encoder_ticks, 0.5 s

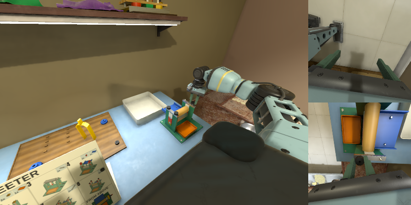R joints 86 76 -74 75 86 -92 -107, 428 -605 1025, -1 0 -100, 96 28 0, 25. L joints -5 15 -28 36 -158 17 -171, 14 323 417, -1 0 -100, 2 100 0, 110. Torso joints 505. Base. Camera 102 -50 1446, 67 -46 -59, -57 -82 0
3028,2914,1209,2905,3029,1006,826,25,1993,2221,1731,2461,248,2241,103,110,505,0,0,2048

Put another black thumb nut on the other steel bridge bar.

3023,2912,1209,2901,3027,1014,825,17,1992,2221,1732,2464,245,2243,105,110,505,0,0,2048
